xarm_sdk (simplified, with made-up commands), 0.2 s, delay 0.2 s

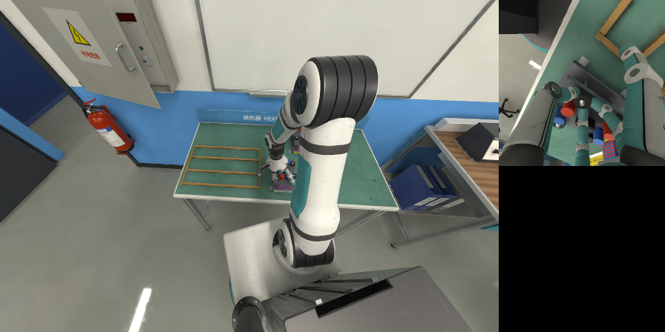R 417 -99 96, -10 -14 -99, 80 -60 0, 22, tips 0 -18 146, 89 -29 145, 14 15 146, -9 16 146, -90 -29 145. Base. Camera 11 166 828, 56 -16 -82, -27 -96 0
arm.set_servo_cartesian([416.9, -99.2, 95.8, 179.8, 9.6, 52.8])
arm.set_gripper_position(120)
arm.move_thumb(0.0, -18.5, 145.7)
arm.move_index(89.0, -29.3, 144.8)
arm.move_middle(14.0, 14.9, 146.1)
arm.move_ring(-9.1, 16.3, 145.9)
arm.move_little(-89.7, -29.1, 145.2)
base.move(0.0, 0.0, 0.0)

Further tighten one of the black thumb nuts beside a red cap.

arm.set_servo_cartesian([417.6, -98.9, 96.5, 179.8, 10.2, 63.0])
arm.set_gripper_position(130)
arm.move_thumb(0.0, -19.8, 145.7)
arm.move_index(89.1, -29.4, 144.7)
arm.move_middle(14.1, 15.9, 146.2)
arm.move_ring(-9.3, 17.2, 145.9)
arm.move_little(-89.3, -28.9, 145.4)
base.move(0.0, 0.1, 0.0)
